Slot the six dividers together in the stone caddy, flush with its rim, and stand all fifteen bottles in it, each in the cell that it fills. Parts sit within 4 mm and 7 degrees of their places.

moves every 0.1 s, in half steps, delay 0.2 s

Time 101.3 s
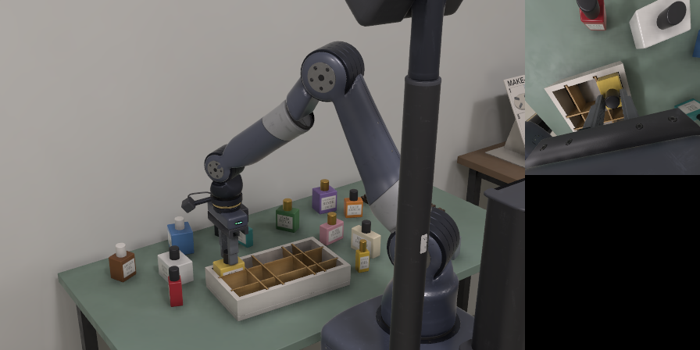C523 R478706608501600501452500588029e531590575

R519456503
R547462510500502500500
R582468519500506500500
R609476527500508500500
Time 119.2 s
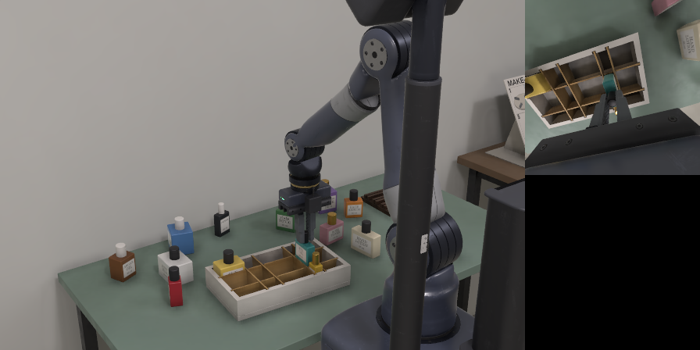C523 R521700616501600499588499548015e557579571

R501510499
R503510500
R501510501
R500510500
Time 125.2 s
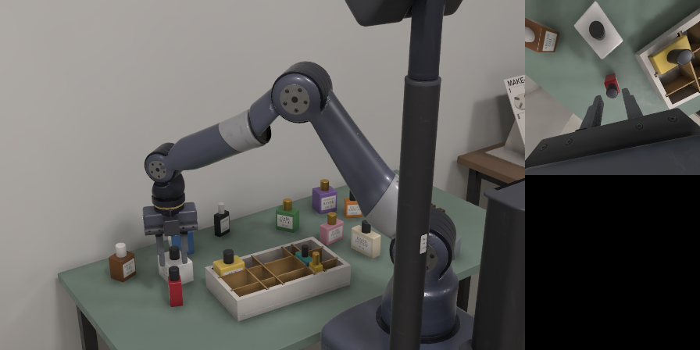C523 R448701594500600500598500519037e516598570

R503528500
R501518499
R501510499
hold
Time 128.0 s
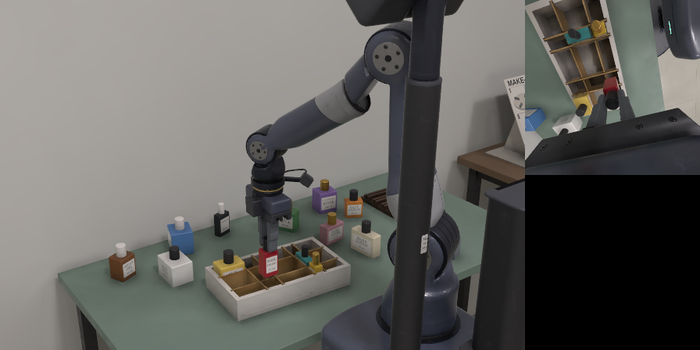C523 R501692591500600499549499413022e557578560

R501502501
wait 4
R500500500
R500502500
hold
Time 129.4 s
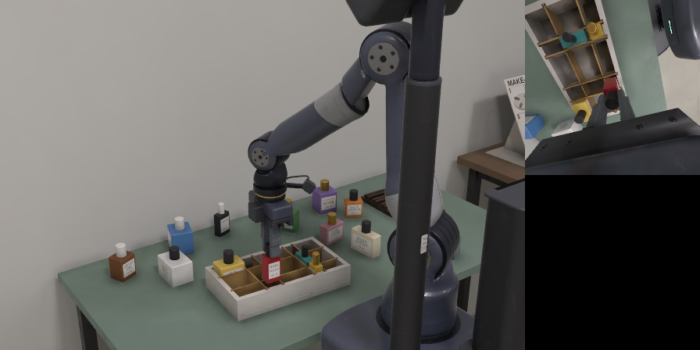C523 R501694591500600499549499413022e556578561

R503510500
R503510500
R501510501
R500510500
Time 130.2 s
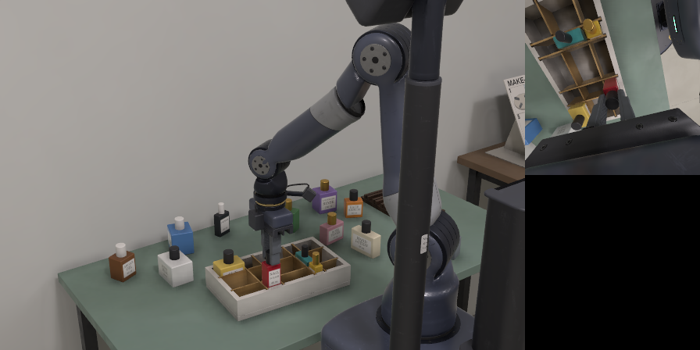C523 R501699591500600499548499412022e552579563

R503510500
R503510500
R500510500
R500510500
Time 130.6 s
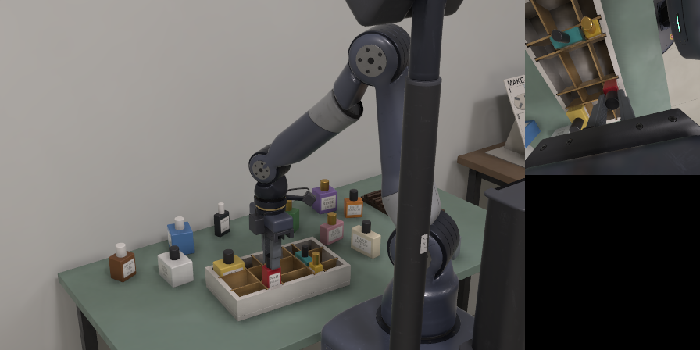C523 R501701591500600499548499412022e551580564

R503510500
R503510500
R501510501
R501510501
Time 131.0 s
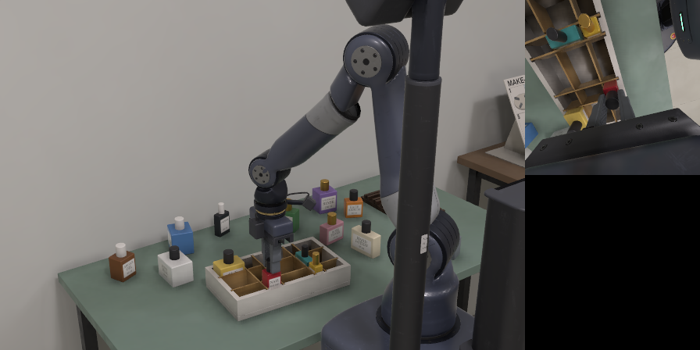C523 R501704591500600499548499412022e549580565

R503508500
R500504500
R500502500
hold
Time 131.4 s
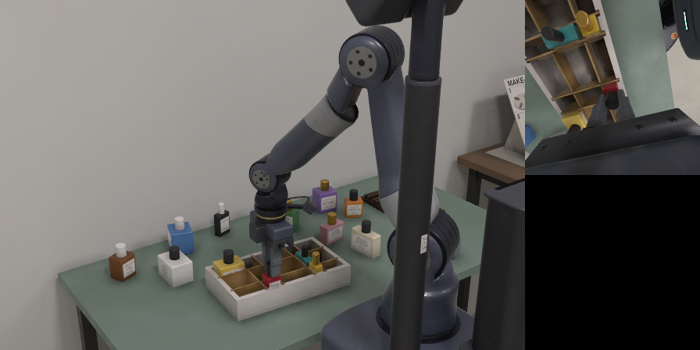C523 R501706591500600499548499412022e547581566

hold
R501498501
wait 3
R501500499500500500510
R501500499500500500507
hold
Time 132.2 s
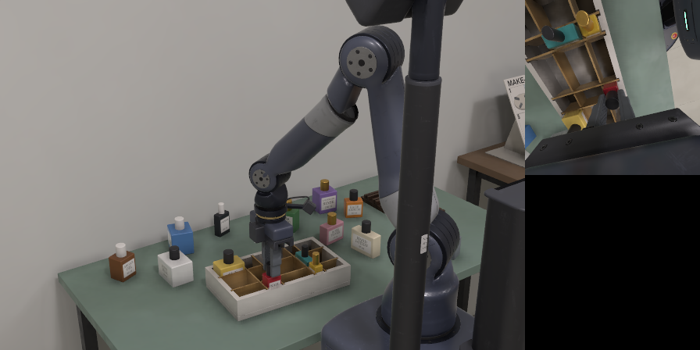C523 R501706591500600499548499412027e547581566

hold
R501494501
R501482501
R499468501
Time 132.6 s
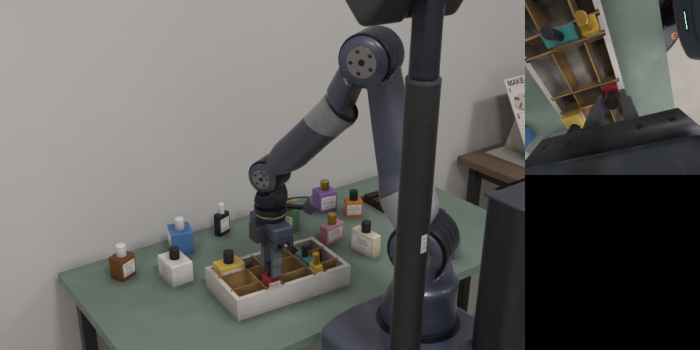C523 R501705591500600499548499412029e548581566

R490458505
R474458514500498500509
R442466529
R415476542500496500500
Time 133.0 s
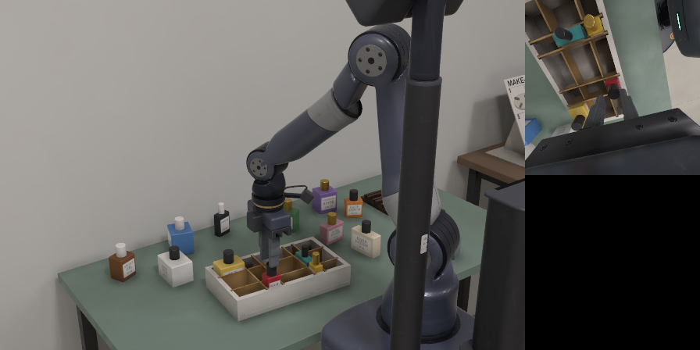C523 R498697593500600499548500413029e551579563

R397484553500496500500
R390494555500496500500
R390502555500494500500
R389506556501494501500
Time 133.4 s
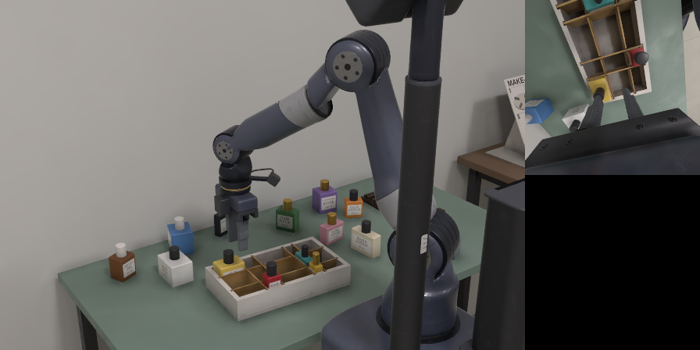C523 R477693604501600499551499414038e537586571

R394512553501496501500
R404520548500496503500
R423526539
R445526529501498501500
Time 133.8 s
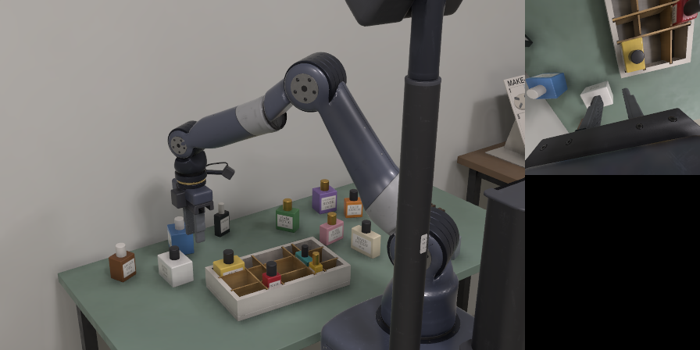C523 R454697616501600499554499416038e519599580

R470524516
R489518506
R499506501
hold
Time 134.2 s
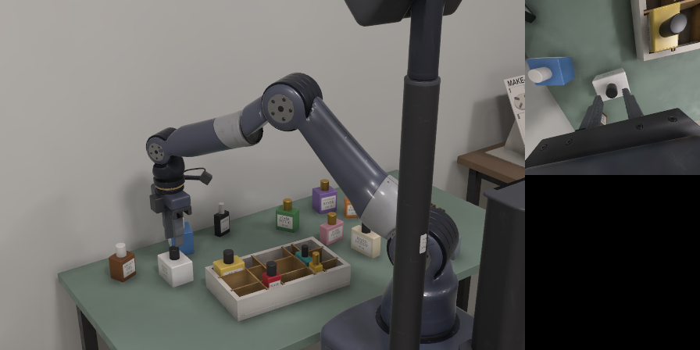C523 R445702621501600500555499416038e512607584

hold
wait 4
R504496498
hold
hold
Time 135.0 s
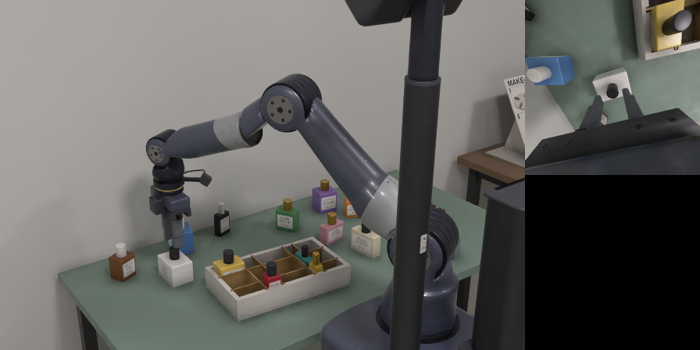C523 R445702621500600500555500416038e513607584

hold
R503508500
R503518500
R503528500
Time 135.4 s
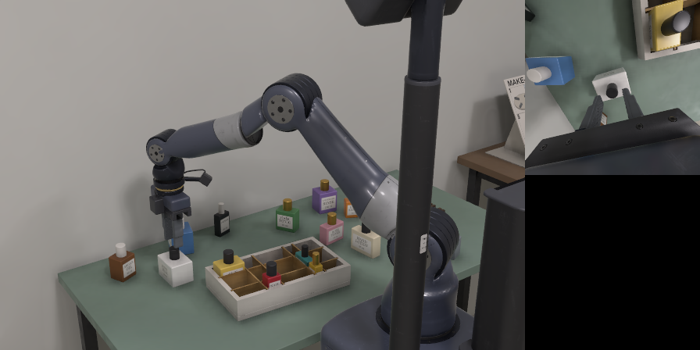C523 R445703621500600500555500416038e512607584

R501534501
R503528500
R503520500
hold
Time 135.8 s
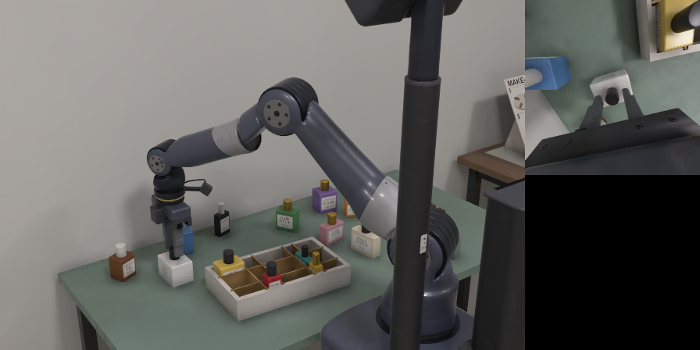C523 R445710621500600500555500416038e510610585

hold
R503498500500500500462
hold
hold
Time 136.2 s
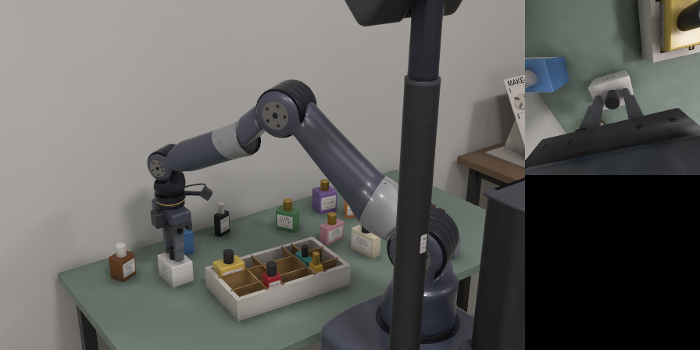C523 R445711621500600500555500416035e510610585

hold
hold
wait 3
R503484500
R506468500500498503500
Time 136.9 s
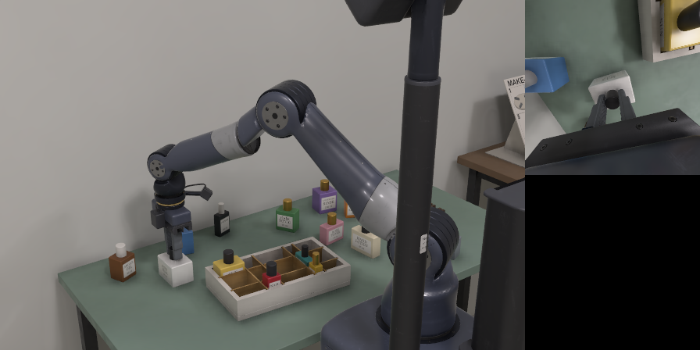C523 R445711621500600500555500416023e510611585

R515440498500492503500
R528418495500482500500
R549408493501468499500
R572416488501454499500
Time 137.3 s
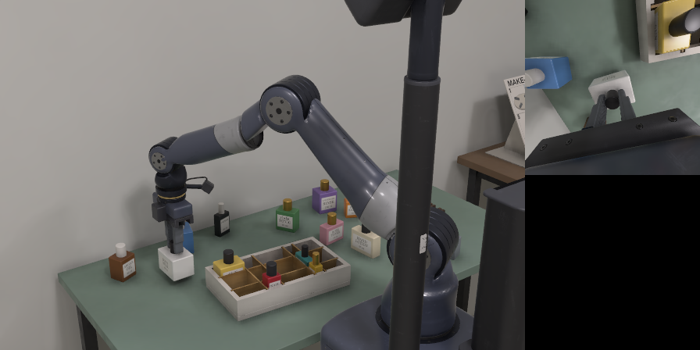C523 R447702621499600500559500419023e515604583

R587428486500446500500
R590444486500442500500
R588460487499442499500
R588470487500442497500
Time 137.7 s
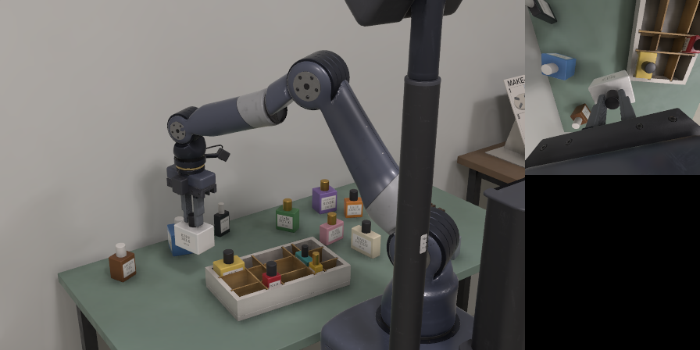C523 R463685618499600501583501445023e531590576

R590476486501442499500
R588482485500442500500
R590488486499442499500
R588494487499442499500
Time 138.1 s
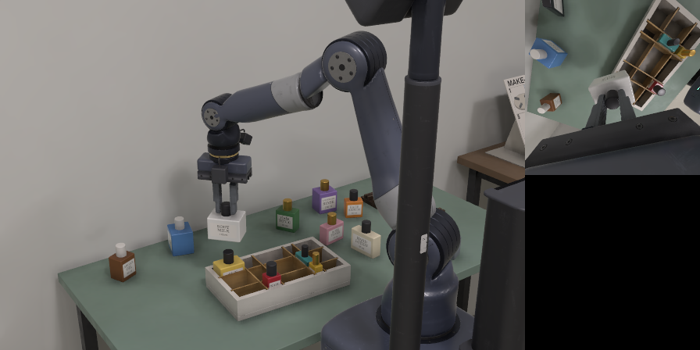C523 R482679614500600501599500486023e546582570

R586506488500444500500
R581516486501446499500
R566530489501456499500
R549542493499468499500
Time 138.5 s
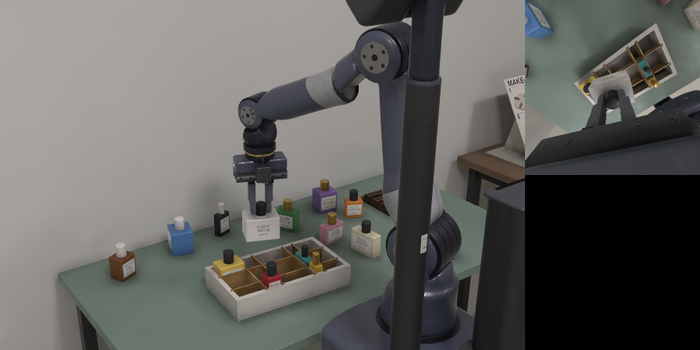C523 R503680610500600501594500534023e558578564

R527552497499484499500
R508554499
R503542500
R501526499
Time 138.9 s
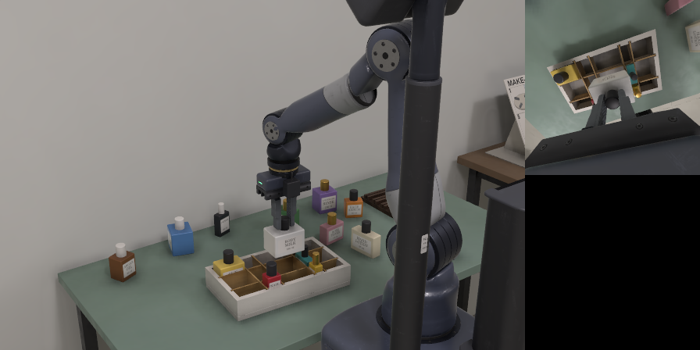C523 R509690609500600500588500548023e557578566

hold
R500500500
R501498501
hold
